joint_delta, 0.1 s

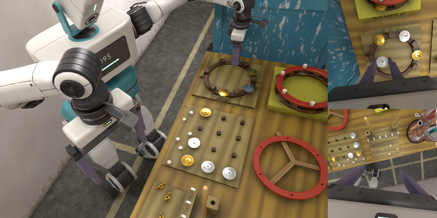R joints 140 29 -118 76 -49 101 -140, 470 -200 318, 0 0 -100, 0 -100 0, 128. L joints 122 94 -114 107 -89 98 -145, 347 502 80, 1 -1 -100, 37 -93 1, 43. Torso joints 245. Base. Camera 782 -298 820, -50 41 -76, 72 69 -11

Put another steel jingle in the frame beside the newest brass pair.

R500499500499500500500500 L559551473481467541437497 B500500500
